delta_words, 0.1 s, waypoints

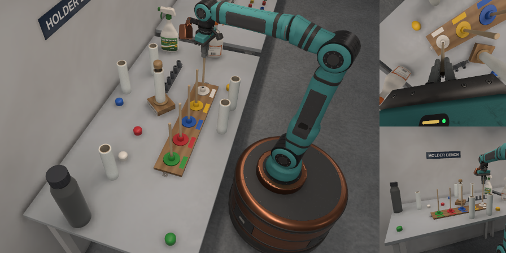R 78 898 1266, 0 100 0, -57 0 -82, 10. Base. Camera 1145, 1 74 67, 100 -1 0

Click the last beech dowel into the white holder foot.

R down 25 tipaway 0 close 10 B500500500
